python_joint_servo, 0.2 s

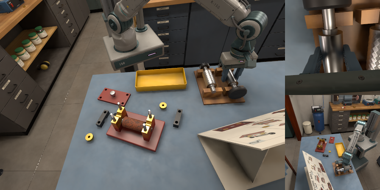R joints -30 46 1 69 -2 63 51, 611 321 45, 2 0 -100, -33 -95 -1, 39. Torso joints 459. Camera 947 -119 548, -62 11 -77, 32 94 -12
arm.servo_j([-0.519, 0.805, 0.024, 1.212, -0.035, 1.104, 0.885])
arm.gripper.move(0.039)
torso.move(0.459)

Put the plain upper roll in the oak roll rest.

arm.servo_j([-0.518, 0.792, 0.026, 1.227, -0.034, 1.091, 0.884])
arm.gripper.move(0.029)
